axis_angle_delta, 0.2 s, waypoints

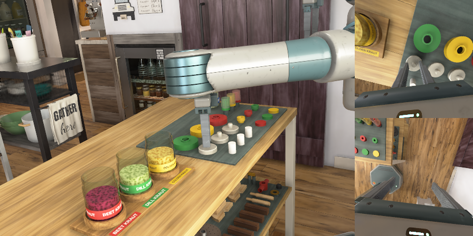R 348 -465 278, 0 0 -100, 0 -100 0, 128. L 511 244 47, 0 0 -100, 43 -90 0, 36. Base. Camera -35 1207 532, 53 -78 -34, -84 -53 -10

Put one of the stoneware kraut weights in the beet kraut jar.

right position: 0.0 0.0 0.0; rotation: -0.97 0.25 -0.04 0.1
left position: 0.0 0.0 -0.7; rotation: -0.37 -0.76 -0.53 0.1
base: 0.0 0.0 0.0
